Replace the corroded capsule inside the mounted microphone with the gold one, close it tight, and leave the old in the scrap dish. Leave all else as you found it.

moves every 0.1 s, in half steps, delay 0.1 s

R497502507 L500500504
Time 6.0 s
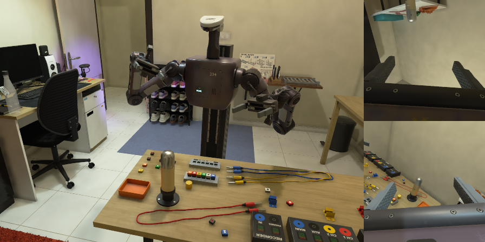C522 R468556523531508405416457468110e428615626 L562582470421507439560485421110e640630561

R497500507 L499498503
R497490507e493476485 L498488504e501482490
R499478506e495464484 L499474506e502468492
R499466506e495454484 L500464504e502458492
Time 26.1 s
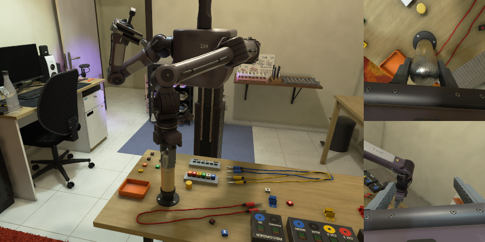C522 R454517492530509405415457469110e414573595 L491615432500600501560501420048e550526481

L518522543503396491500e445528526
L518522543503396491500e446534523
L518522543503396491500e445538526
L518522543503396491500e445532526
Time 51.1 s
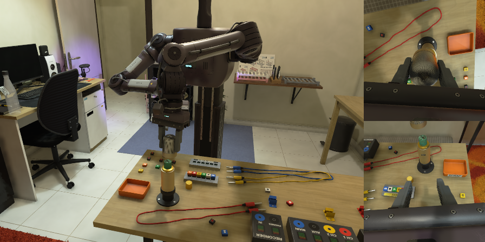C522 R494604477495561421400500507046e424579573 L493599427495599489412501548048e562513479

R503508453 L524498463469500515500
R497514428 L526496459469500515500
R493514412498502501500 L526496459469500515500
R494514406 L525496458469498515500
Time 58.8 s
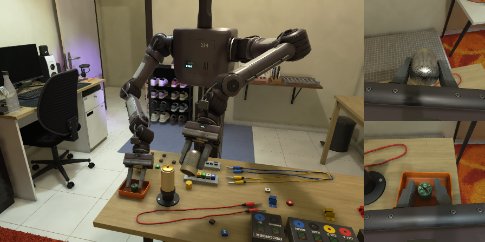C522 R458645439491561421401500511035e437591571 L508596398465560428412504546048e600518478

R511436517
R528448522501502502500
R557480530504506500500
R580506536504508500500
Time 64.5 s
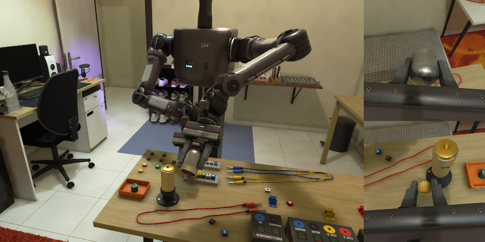C522 R503624442485571431402500521024e456592554 L508596398465560428412504546048e600518478

R450422466500486500500
R448436460500484500500
R459468462498488501500
R476502470
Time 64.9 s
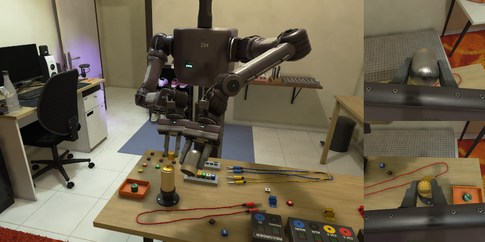C522 R492609433493571430400500509024e459593555 L508596398465560428412504546048e600518478

R489516483
hold
R497500502500500500500
hold
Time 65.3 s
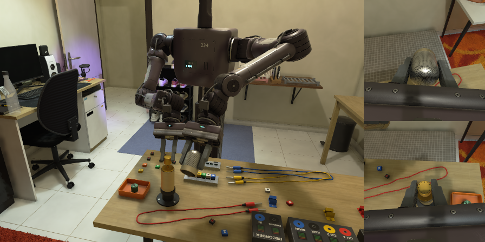C522 R490611430494571429400500508024e460592554 L508596398465560428412504546048e600518478

hold
R499508503
R499514503
R498516504
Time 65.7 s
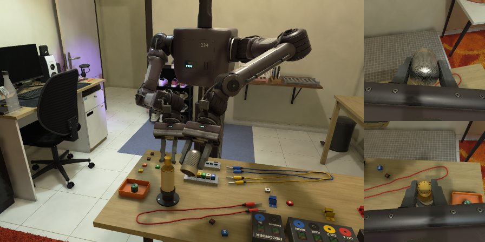C522 R491612430494571430400500508024e460592554 L508596398465560428412504546048e600518478

R495516503
R495514503
R498514504
hold
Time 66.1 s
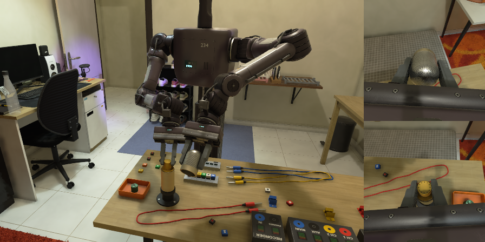C522 R490615429494571429400500508024e459592554 L508596398465560428412504546048e600518478

hold
hold
R498514504503500501500
R498522504507500500500
R498528504
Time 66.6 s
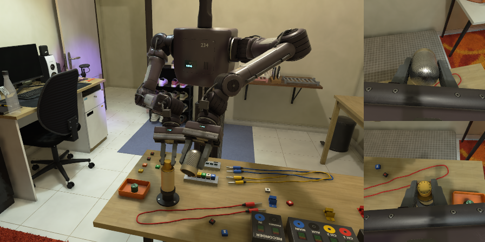C522 R490615430494571429400500508024e459592554 L508596398465560428412504546048e600518477

R498532504507500500500
R498532504
hold
hold
R498524504504500502500e521494481
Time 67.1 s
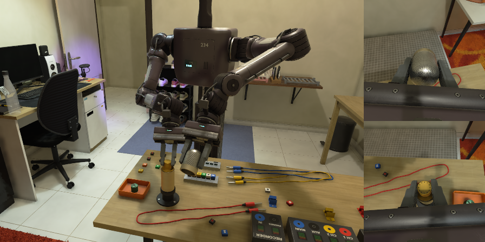C522 R490615429495571430400500508024e460592554 L508596398465560428412504546048e600518477

R498516504503500501500e518494484
R498508504501500502500e513492480
R498502504e510488479
R498496504498500501500
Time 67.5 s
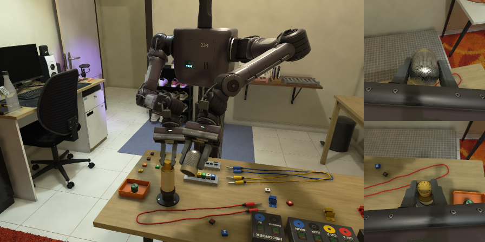C522 R490615429494571430400500508024e460593554 L508596398465560428412504546048e600519477

R498492504
hold
R499490503
hold
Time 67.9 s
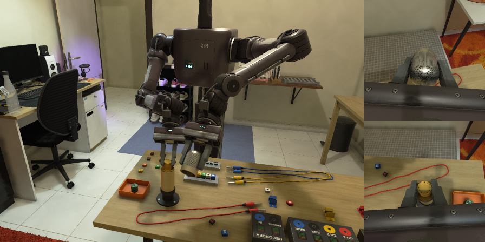C522 R490615429494571430400500508024e460593554 L508596398465560428412504546048e600518478

hold
R498494504498500501520
R498496504
hold
R500496507
R499492524
R499490546 L500502504502500499500
